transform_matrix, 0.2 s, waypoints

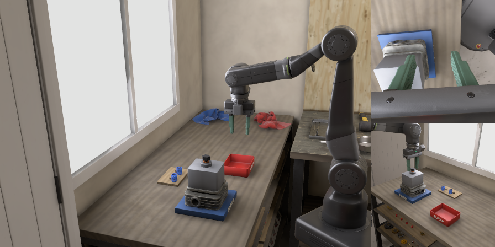R 439 150 276, 0 -1 -100, -82 -58 1, 50. Base. Camera -633 1105 785, 79 -52 -31, -56 -83 -4
matrix: 0.578 -0.816 -0.002 0.439 -0.816 -0.578 -0.008 0.150 0.005 0.006 -1.000 0.276; gripper: 0.050
base: 0.000 0.000 0.000

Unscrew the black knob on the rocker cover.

matrix: 0.443 -0.897 -0.004 0.442 -0.897 -0.443 0.001 0.198 -0.003 0.004 -1.000 0.268
